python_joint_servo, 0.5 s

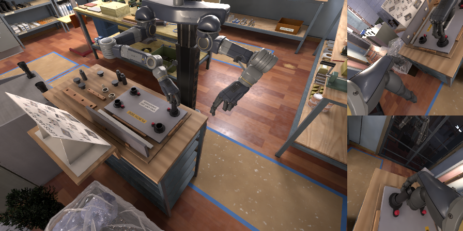R joints 6 88 -93 93 65 -45 35, 420 179 969, 3 17 -99, 46 87 16, 13, tips -8 32 119, 22 53 122, 9 68 126, -11 43 55, -22 42 51. L joints 82 82 -59 80 100 -91 -39, 449 440 1068, 0 0 -100, -79 62 0, 96, tips 15 12 123, 23 -106 124, 6 -106 125, -10 -40 66, -22 -39 60. Torso joints 559. Base. Camera 1001 509 1605, -57 -34 -75, -48 88 -4
right.servo_j([0.112, 1.531, -1.621, 1.626, 1.140, -0.786, 0.616])
right.gripper.move(0.013)
right.move_thumb(-0.008, 0.032, 0.119)
right.move_index(0.022, 0.053, 0.122)
right.move_middle(0.009, 0.068, 0.126)
right.move_ring(-0.011, 0.043, 0.055)
right.move_little(-0.022, 0.042, 0.051)
left.servo_j([1.423, 1.429, -1.023, 1.397, 1.753, -1.591, -0.677])
left.gripper.move(0.096)
left.move_thumb(0.015, 0.012, 0.123)
left.move_index(0.023, -0.106, 0.124)
left.move_middle(0.006, -0.106, 0.125)
left.move_ring(-0.010, -0.040, 0.066)
left.move_little(-0.022, -0.039, 0.060)
torso.move(0.559)
base.move(0.000, 0.000, 0.000)

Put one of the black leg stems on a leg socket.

right.servo_j([0.111, 1.505, -1.636, 1.621, 1.109, -0.774, 0.622])
right.gripper.move(0.000)
right.move_thumb(0.011, 0.068, 0.105)
right.move_index(0.020, 0.040, 0.115)
right.move_middle(0.006, 0.044, 0.115)
left.servo_j([1.423, 1.430, -1.022, 1.399, 1.753, -1.591, -0.676])
left.move_little(-0.021, -0.039, 0.059)
